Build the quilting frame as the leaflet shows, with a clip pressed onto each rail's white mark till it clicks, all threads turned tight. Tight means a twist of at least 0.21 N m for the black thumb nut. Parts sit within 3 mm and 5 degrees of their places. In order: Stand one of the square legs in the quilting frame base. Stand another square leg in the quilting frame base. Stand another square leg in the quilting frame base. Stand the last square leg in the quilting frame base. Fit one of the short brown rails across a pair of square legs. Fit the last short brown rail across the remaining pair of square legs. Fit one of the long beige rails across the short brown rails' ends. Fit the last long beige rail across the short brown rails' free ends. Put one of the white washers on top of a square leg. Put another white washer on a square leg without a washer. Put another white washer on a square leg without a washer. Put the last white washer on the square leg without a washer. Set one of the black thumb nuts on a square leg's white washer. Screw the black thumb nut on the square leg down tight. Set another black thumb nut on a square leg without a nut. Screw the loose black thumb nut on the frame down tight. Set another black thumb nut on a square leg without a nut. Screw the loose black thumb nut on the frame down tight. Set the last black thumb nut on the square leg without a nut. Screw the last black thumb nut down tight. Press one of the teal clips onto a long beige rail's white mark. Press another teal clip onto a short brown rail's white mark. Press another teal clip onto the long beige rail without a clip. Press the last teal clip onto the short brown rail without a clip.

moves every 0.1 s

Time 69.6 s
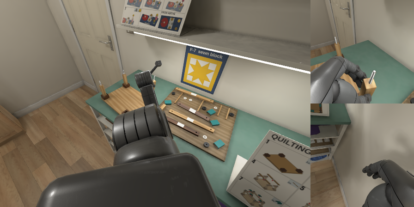C544 R587603149474597500597526501096t515488623i521606624m504606625r487607622l472604602e521560093 L494613411545579542564505423017t515471624i524440626m506438625r490457556l478458551e510627316 E579544

L477520507505488489500t502486496i498508497
L484520503504491492500t502484495i498509497m500506497
L493512501502495496500
Lt502488497i499508498m500505498
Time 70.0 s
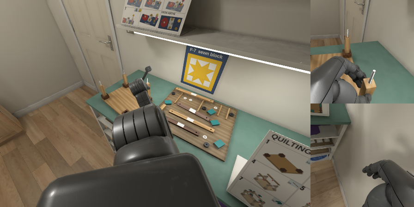C544 R587603149475597500597525501096t515488623i521606624m504606625r487607622l472604602e521560093 L487620414548571551573500432017t515471624i523440626m506438624r490457556l478458551e512628313 E579544

L501500500500500500500t502489497i499507498m500504498
hold
hold
hold
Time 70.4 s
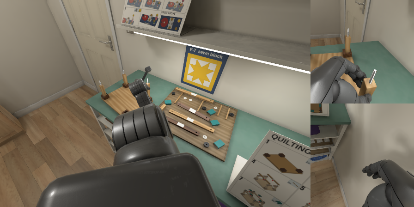C544 R587603149474597500597526501096t515488623i521606624m504606625r487607622l472604602e521560093 L487620414548571551573500432017t515471624i523439626m506438624r490457556l478458551e512628313 E579544

hold
L502498500
hold
hold
hold
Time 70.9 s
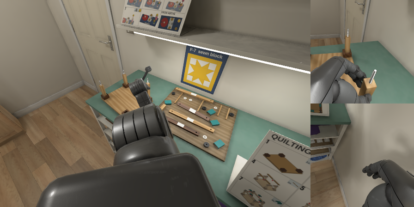C544 R587603149474597500597526501096t515488623i521606624m504606625r487607622l472604602e521560093 L487620414548571551573500432017t515471624i523439626m506438624r490457556l478458551e512628313 E579544

L499504500499499498500
L498509500499498497500
L499510500499499498500
L501507501
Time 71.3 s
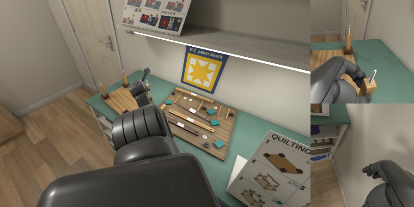C544 R587603149474597500597526501096t515488623i521606624m504606625r487607622l472604602e521560093 L486623414550570551574497433017t515471624i523439626m506438624r490457556l478458551e513628312 E579544

L501504501
L501503500
L501502500
hold
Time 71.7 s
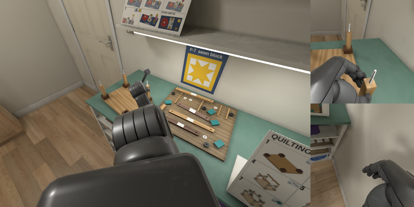C544 R587603149474597500597526501096t515488623i521606624m504606625r487607622l472604602e521560093 L487624414550570551574497433017t515471624i523439626m506438624r490457556l478458551e513628311 E579544

hold
hold
L501506500
L501513500t500488497m500504499
L500515500
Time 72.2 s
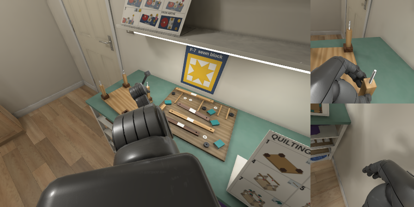C544 R587603149474597500597526501096t515488623i521606624m504606625r487607622l472604602e521560093 L487628414550570551574497433017t515471624i523439626m506438625r490457556l478458551e513629310 E579544

L500511500500499500500
L501506500
hold
Lt501487496i499508497m500505498
L501502501t501485496i499509497m499506498
